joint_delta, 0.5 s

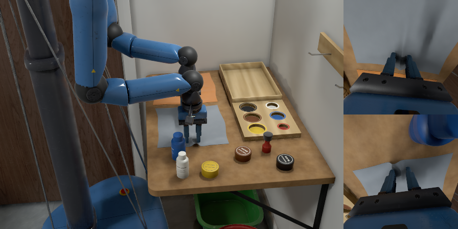R joints -5 -16 104 0 -88 -74, 332 -191 13, 0 0 -100, -98 18 0, 30. L joints -37 1 87 0 -89 116, 367 -2 13, 0 0 -100, -98 19 0, 30. Torso joints 738. Base. Camera 32 -1315 862, 17 82 -54, 97 -22 -4

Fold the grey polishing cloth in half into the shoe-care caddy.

R501501494501506498495 L502499497502504499481 T499 B500500500
